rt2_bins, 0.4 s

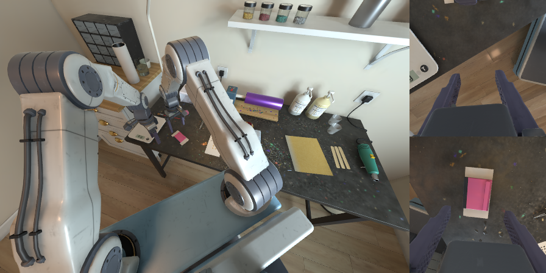R 769 -117 871, 0 0 -100, 32 -95 0, 74. L 721 17 891, 0 0 -100, -95 -32 0, 48. Camera 227 -32 1475, 54 -26 -80, -44 -90 0

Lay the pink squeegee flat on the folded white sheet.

0 128 128 129 128 128 128 18 128 128 128 128 128 128 101
